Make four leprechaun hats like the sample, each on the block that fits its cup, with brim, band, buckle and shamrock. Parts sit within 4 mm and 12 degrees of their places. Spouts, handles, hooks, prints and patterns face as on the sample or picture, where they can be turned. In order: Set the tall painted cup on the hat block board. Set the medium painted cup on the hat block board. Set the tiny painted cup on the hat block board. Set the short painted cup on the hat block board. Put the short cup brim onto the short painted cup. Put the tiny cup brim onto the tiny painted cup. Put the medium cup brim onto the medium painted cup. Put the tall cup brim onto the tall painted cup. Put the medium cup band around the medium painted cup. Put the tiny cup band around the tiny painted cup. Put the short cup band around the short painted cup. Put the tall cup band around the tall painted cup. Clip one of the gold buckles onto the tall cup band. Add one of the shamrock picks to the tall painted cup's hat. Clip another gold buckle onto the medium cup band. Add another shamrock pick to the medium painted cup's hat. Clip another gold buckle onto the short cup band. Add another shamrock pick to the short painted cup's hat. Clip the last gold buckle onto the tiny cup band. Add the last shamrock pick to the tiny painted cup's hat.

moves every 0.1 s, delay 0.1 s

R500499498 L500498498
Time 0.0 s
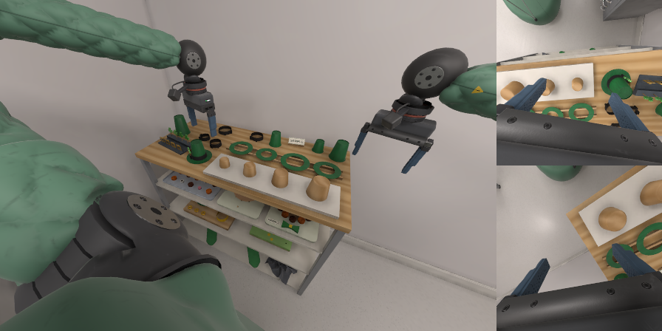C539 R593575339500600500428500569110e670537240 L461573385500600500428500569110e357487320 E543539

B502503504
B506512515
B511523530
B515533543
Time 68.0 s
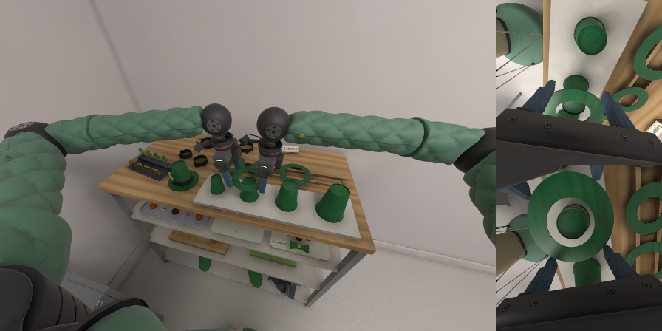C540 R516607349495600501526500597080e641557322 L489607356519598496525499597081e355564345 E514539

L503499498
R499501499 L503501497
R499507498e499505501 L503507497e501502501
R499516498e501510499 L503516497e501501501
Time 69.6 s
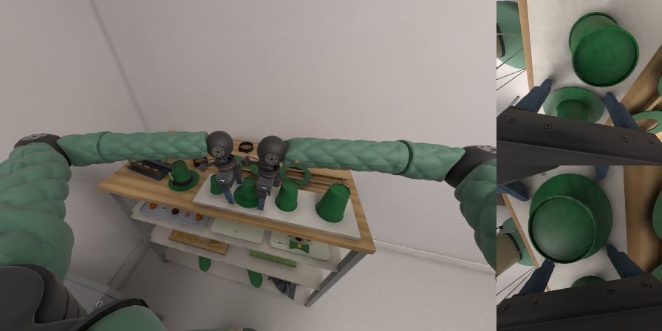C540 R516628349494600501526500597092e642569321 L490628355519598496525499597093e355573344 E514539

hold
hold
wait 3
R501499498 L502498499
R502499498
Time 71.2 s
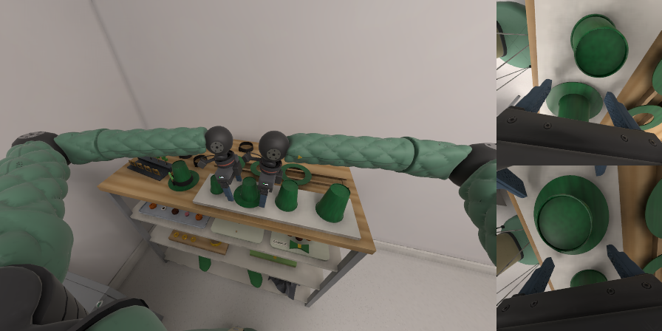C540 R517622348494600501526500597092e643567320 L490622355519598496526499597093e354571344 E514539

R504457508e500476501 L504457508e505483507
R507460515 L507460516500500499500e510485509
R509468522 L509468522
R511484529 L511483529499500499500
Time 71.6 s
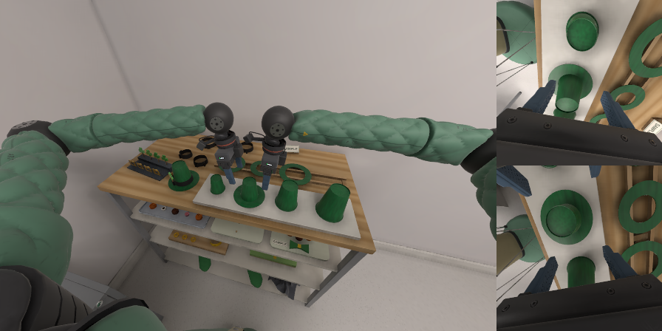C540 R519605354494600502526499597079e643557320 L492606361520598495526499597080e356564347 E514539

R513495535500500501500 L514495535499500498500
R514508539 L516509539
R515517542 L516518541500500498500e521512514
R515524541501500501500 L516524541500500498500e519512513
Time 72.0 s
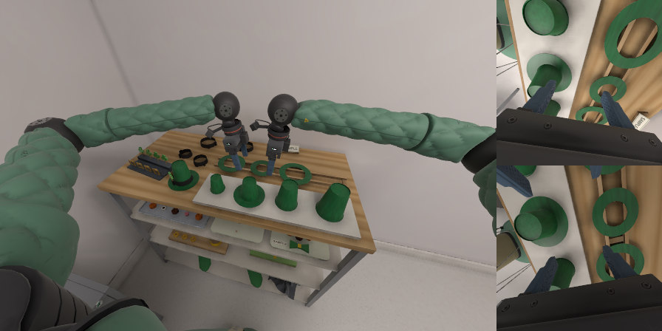C540 R523604367493600502526500597079e644556320 L496605374522597494526500597080e362564351 E514539

R516527541 L516526541
R514529536 L515528536500500498500
R512529532 L513529532
R508524522 L508525522
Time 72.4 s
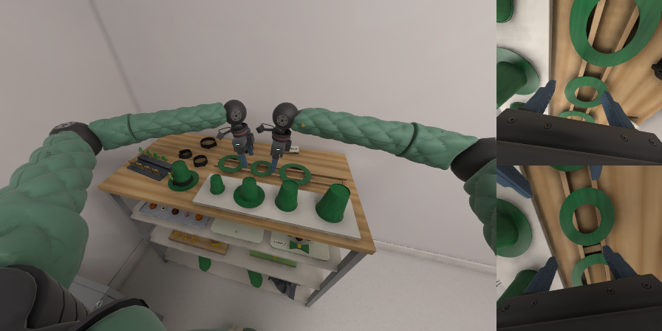C540 R530618385492600502526500597079e643563320 L503618392524597493526501597080e369569356 E514539

R505517510501500501500 L505517510
R503508502 L502508502
R502502499
R500499499
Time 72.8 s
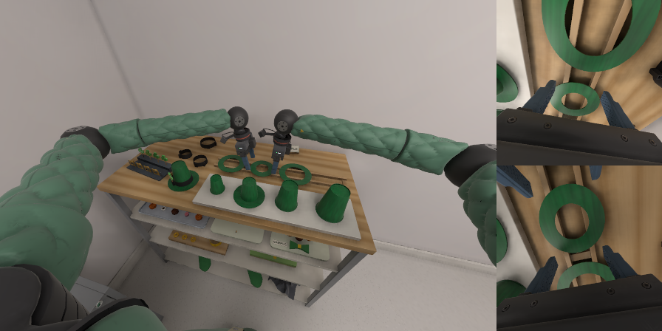C540 R532624389492600502526500597079e642567319 L505625396525597493526501597080e373573357 E514539

hold
hold
hold
R500504499 L500504499
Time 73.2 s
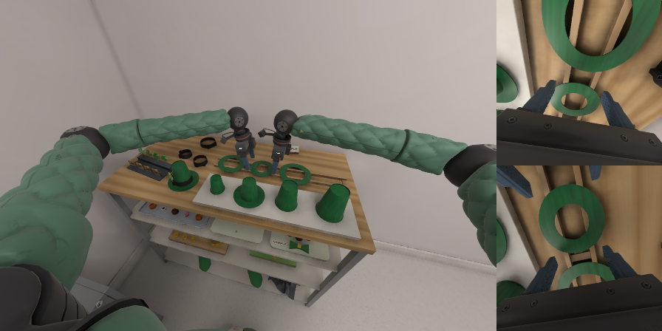C540 R532625390492600502526500597079e642568320 L505625397525597493526500597080e373574357 E514539

R500509499 L500510499501499499500
R499513499e495507503 L501514499
R498512499 L503512499500500500500
R496508500 L505507498
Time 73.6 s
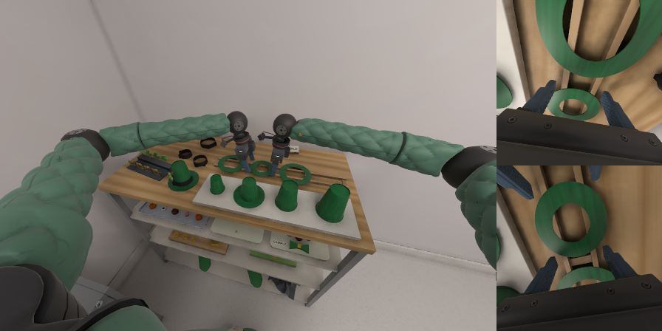C540 R531629390492600502526500597079e642569320 L505629397526596494525499597080e372576357 E514539

R495503500 L507503497e508501505
R496499500 L506500497e508500505
R497498499 L504498498
R497498499500499500500 L504498498
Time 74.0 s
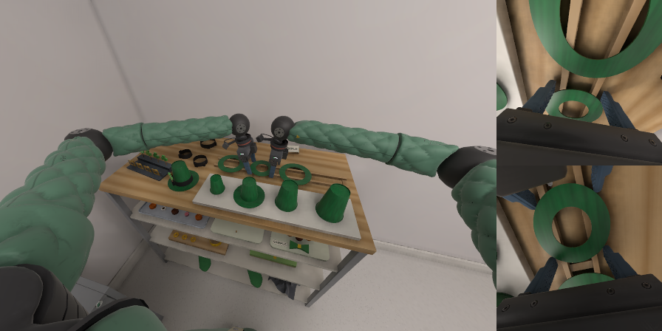C540 R530631390492600502526500597080e641570321 L507631396525597494525500597080e374575357 E514539

hold
hold
R497494499 L503494498
R497489499 L503488497
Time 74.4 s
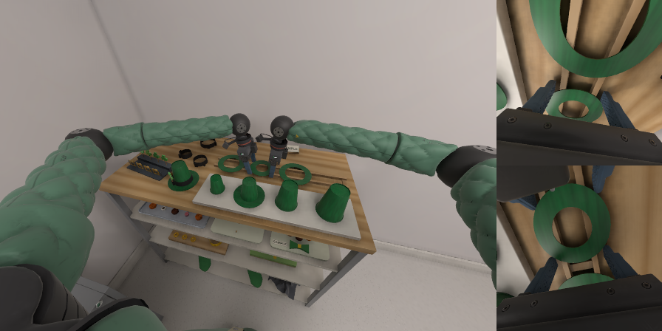C540 R530630390493600502525500597080e640569321 L507631396525597494525500597080e374575358 E514539

R497481498 L503480497
R496473497 L502473496
R492462495 L498463493
R486454491 L492455490
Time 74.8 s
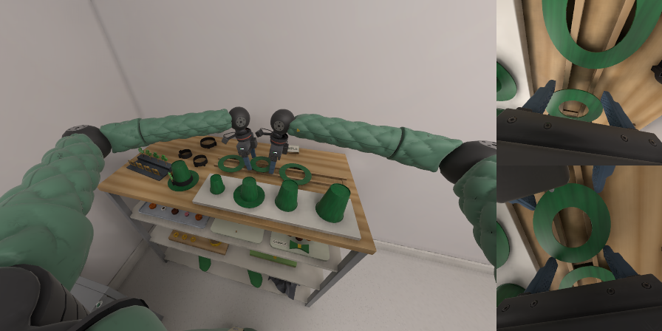C540 R529622390493600502525500597080e640566321 L506623396525597494525500597080e374573358 E514539

R477455485 L482454483e485483492
R467458478 L473459477e475483485
R460469472500500501500 L466470471
R456481469 L462482468
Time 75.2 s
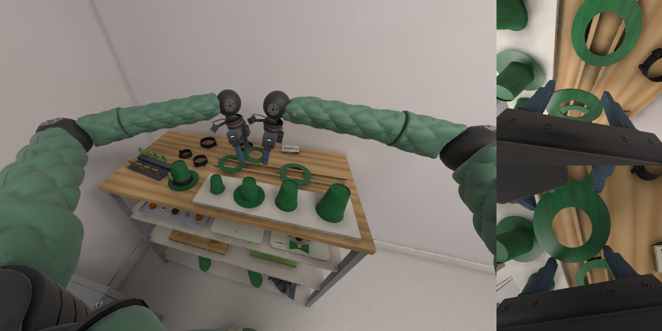C540 R519606384493600502525500597080e636558325 L497606389525597494525499597080e366565354 E514539

R452491467 L458490465
R452496467 L457496465
R451499466e466500518 L457500464
R451502465 L456503463
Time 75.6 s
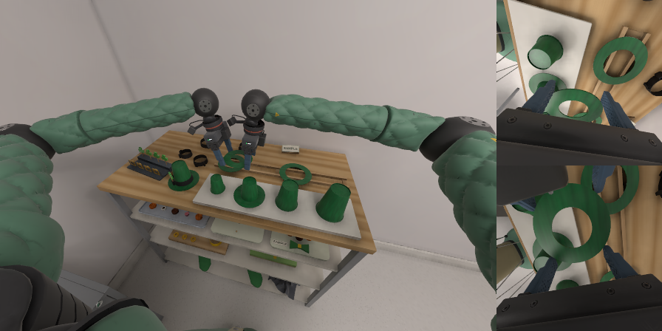C540 R504603373493600502526500597080e627555331 L481603378525597494525499597081e349563340 E514539

R455507467 L460508466
R461514472 L466514471
R475516483 L480516481e483501476
R487515491 L492515489e491500488
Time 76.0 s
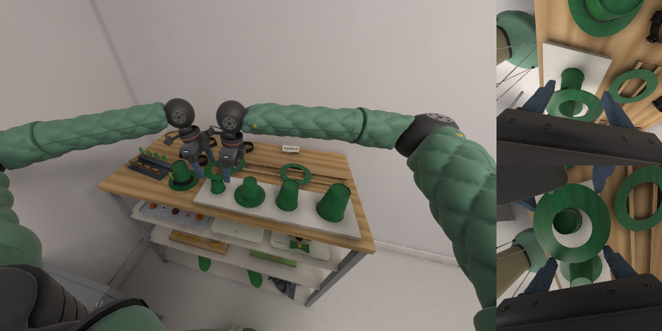C540 R485607359493600502526500597080e615556338 L463608365525597494525499597081e334563322 E514539

R496508496 L500509495e499501498
R498502498
hold
R497498499 L502499497
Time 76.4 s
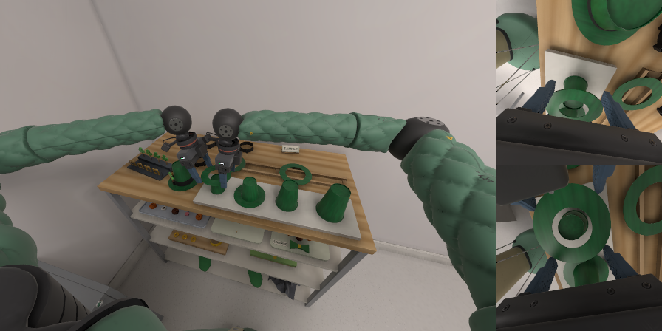C540 R483611358493600502526500597080e612559338 L461611364525597494525500597081e331563318 E514539

hold
hold
R499506498 L503507497
R499515498 L503516496
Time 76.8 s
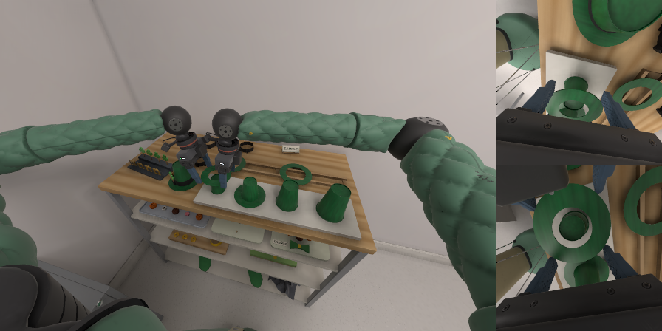C540 R483611358493600502526500597080e612559338 L461612364525597494525500597081e332563318 E514539

R498525498 L503525496
R498530499 L503530497
R498527499 L503527498
R499519499 L503519498
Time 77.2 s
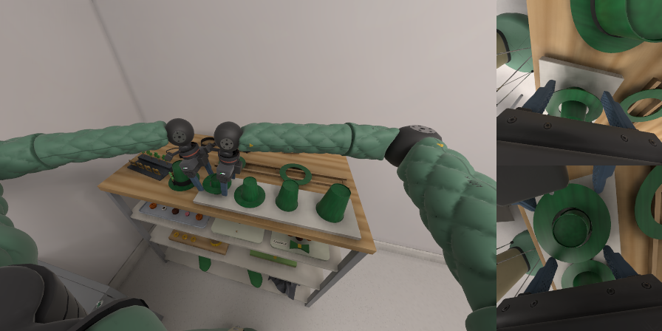C540 R483622357493600501526501597080e612564338 L461623363525597494525500597081e331566318 E514539

R498511499 L503511497
R499505499501500501504 L503506497500500499503
R500501499 L502502498
R501499499501499501513 L500500499500501500509
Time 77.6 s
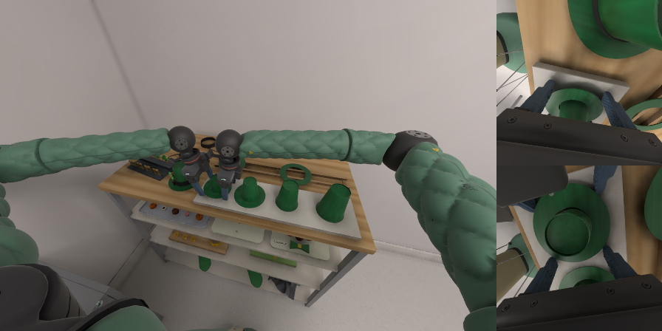C540 R483627357492600502526500597082e612568338 L461628363525597494525500597084e331568318 E514539

R502499499
R503499498500500500500 L498498500500500500500
hold
hold
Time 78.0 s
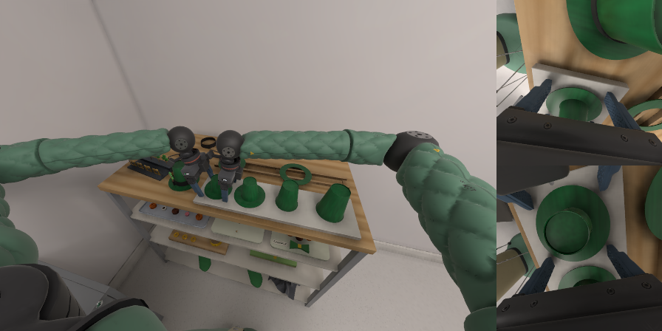C540 R484627357492600502525500597092e613568338 L460628363525597494525500597093e331568317 E514539

R501498499
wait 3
R501493499 L501493498
R501487500 L501487499
R502480504 L501480504
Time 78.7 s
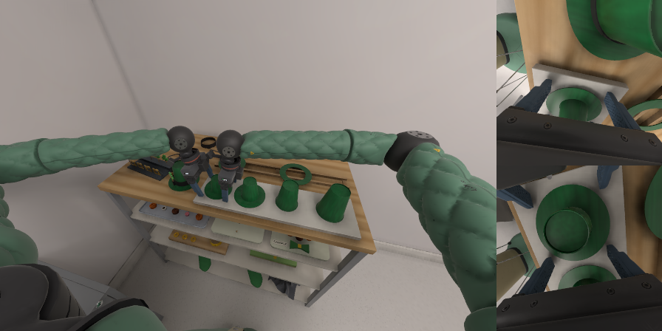C540 R484627357492600502525500597092e613568338 L460627363525597494525500597093e331567317 E514539

R504476510 L502476511
R509477522 L504478523
R513484533500500499492 L507483535500500501492e517498524
R516493542500500498500 L508493544500500502500e520501528
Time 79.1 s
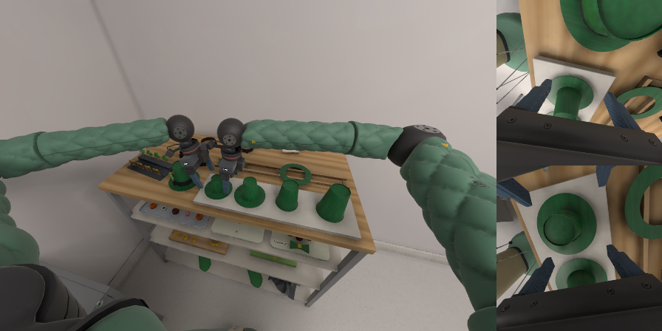C540 R486618363492600502525500597092e614563338 L461619369525597494525500597093e333566320 E514539

R518499547500500498500 L508499550e524504530
R518505548 L507505550501500501500e522507527
R518507547500500499500 L507507550501500501500e526507529
R516510543500500498500 L507510546501500501500e525507527
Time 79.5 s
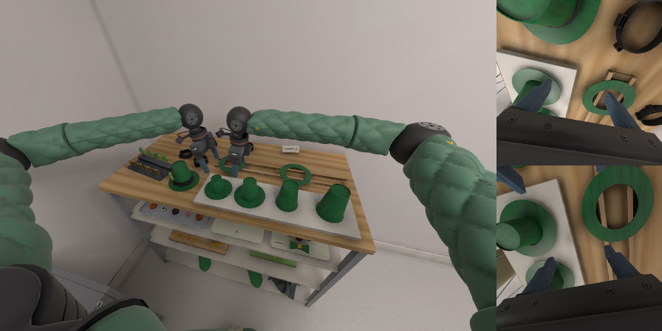C540 R493618381494600501525500597084e614562337 L464619388524597493525501597093e341567330 E514539

R514510538 L507511540501500501500
R511511527 L505511529
R507509515 L503509516501500501500
R503504504 L501504504
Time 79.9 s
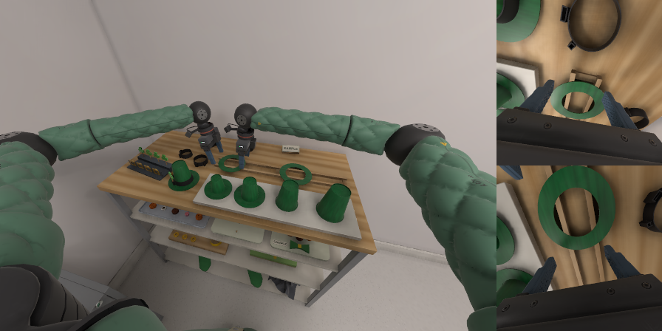C540 R498623397496600500525501597084e612563337 L466623405522597493526501597085e349568338 E514539

R501500500 L501500500
L500498499501500500500
hold
R501500499 L501500499
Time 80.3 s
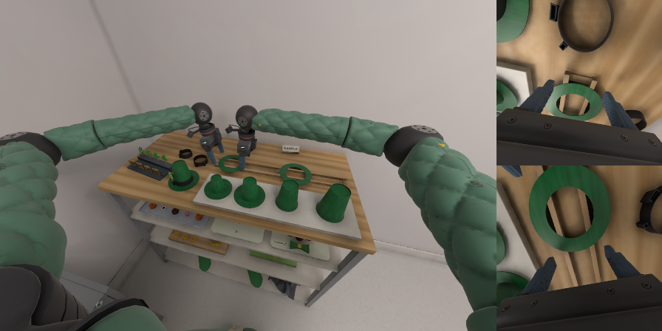C540 R499624399496600501525500597084e612564337 L467625407522597494526500597085e350569339 E514539

R501504499 L501504499
R501509498500501499500 L501509498
R499512498 L502512498
R497512499 L504511498
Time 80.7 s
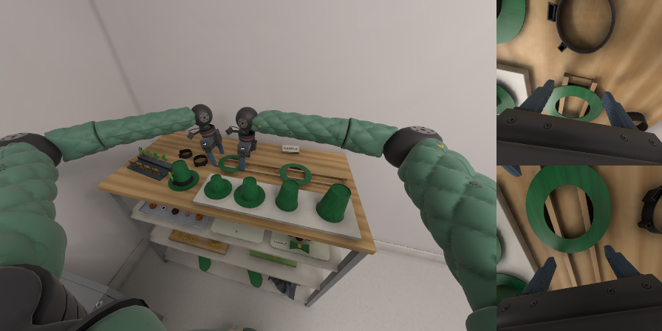C540 R499626399497600501526500597084e612565337 L467627407522597494526500597085e350570339 E514539

R496508500 L505507498
R495503500 L506502497
R495499500 L506499497
R496498499 L505498498
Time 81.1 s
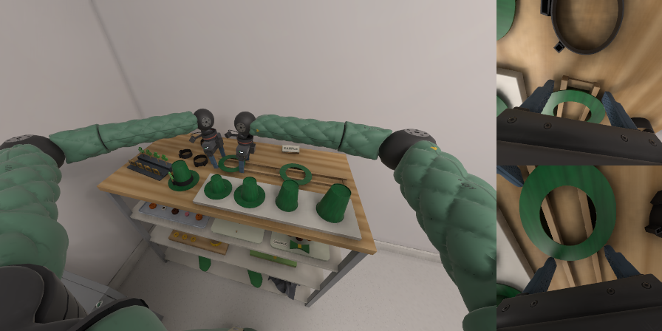C540 R498630399497600501526500597084e610567338 L468631406522597494526500597085e351572340 E514539

hold
hold
hold
R498494499 L504494498
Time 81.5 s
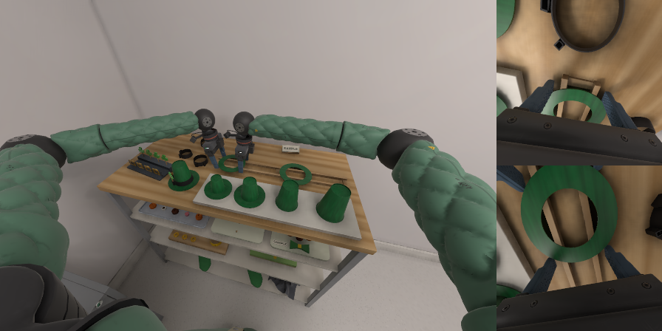C540 R497630399498600501526500597084e609567338 L469631406521598494526500597085e351572340 E514539

R499489499 L504489497
R500482497 L506482495
R502476494 L508477493
R508469488 L514469487
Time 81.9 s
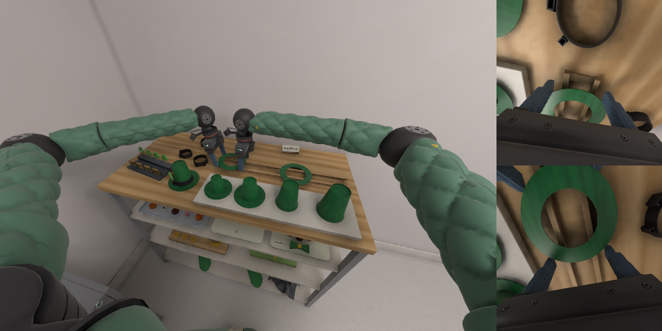C540 R497626398498600501526500597085e610565338 L469626406521598495526500597085e351571340 E514539

R515465481 L521465479e507490508
R523464473 L529465471
R528467467 L534467465
R531471464 L537472462500500499500
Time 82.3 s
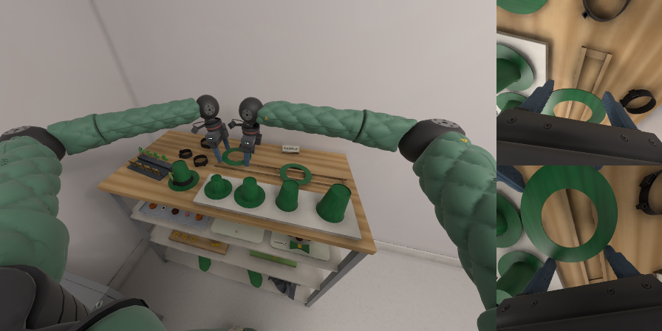C540 R504615392498600501526499597085e619559335 L475615399521598495526500597085e353566342 E514539

R532475463 L538475461
R534478460 L540478459
R534480460e537492476 L540481459e523495519
R534482459 L540482458
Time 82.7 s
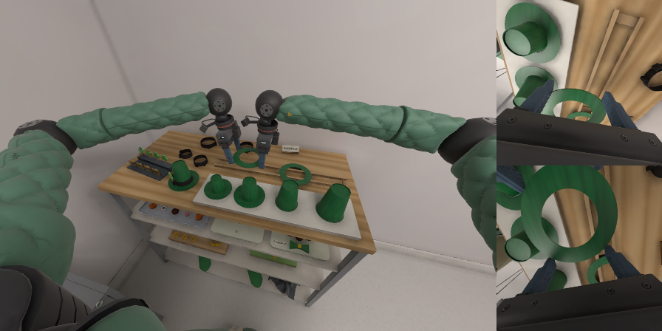C540 R519604375498600501526499597085e634554326 L491604382521598495525499597085e358564348 E514539

R534483459 L540483458
R535485458 L541485457
R536487458 L541488457
R536491458 L541491457e538498523
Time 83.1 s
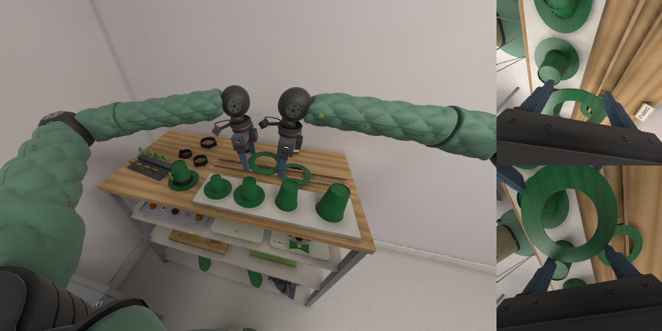C540 R534598358498600502526499596085e650550314 L506598366521598495525499597085e369561356 E514539

R534495459e535503464 L540495458e539498521
R530502464e530504467 L536502462e537503519
R524508471 L529509470e532508515
R513516481 L519516480e520512509
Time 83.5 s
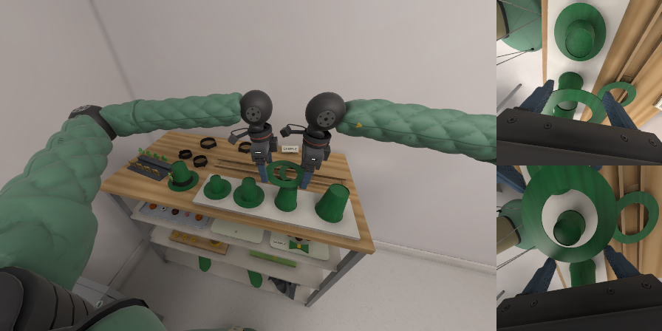C540 R547598343498600502526499597085e664550299 L519598351521598495525499597085e382560365 E514539

R505514491 L510513490
L504507496
R496504498
hold
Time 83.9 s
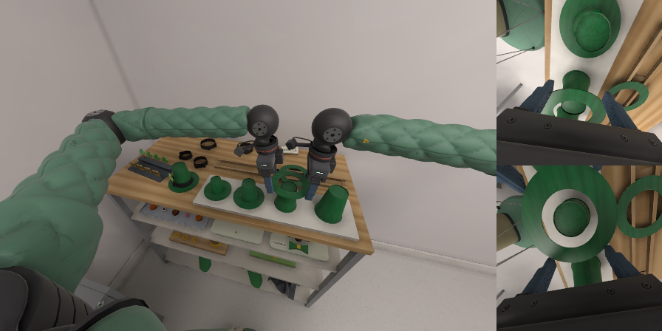C540 R551604340498600501526500597085e668554294 L522605347521598495526500597085e387564367 E514539

hold
R497505499 L503505498
R497515499 L503515497
R497530499 L502530497
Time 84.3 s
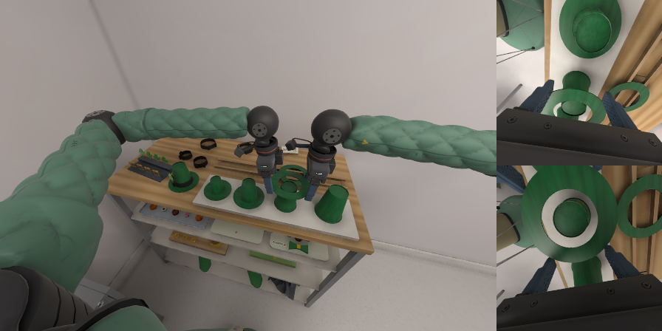C540 R550606340498600501526500596085e668555294 L522607347521598495526500597085e387565367 E514539

R497540499 L502540498
R497540499 L502540498
R497533499e499521500 L503534498
R497524499e500513500 L502524498
